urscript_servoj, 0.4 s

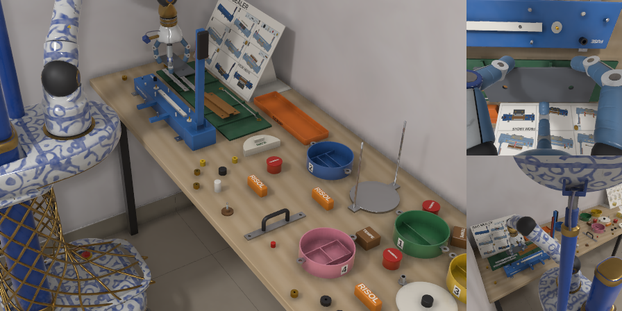R joints -59 40 -54 100 38 60 -70, 501 167 149, 1 1 -100, 48 88 1, 87, tips 0 -52 147, 43 23 147, -46 26 147. Torso joints 531. Base. Camera -402 -1761 1245, 42 70 -58, 86 -52 0
servoj([-1.0368, 0.6940, -0.9479, 1.7425, 0.6555, 1.0390, -1.2143])
rq_move(99)
set_thumb([0.000, -0.052, 0.147])
set_index([0.043, 0.023, 0.147])
set_middle([-0.046, 0.026, 0.147])
set_torso([0.531])
set_base([0.000, 0.000, 0.0000])

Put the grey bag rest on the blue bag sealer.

servoj([-1.2056, 0.4612, -1.0636, 2.1117, 0.5306, 0.8649, -1.2287])
rq_move(129)
set_thumb([0.000, -0.048, 0.147])
set_index([0.038, 0.022, 0.147])
set_middle([-0.038, 0.022, 0.146])
set_base([0.000, 0.000, 0.0001])
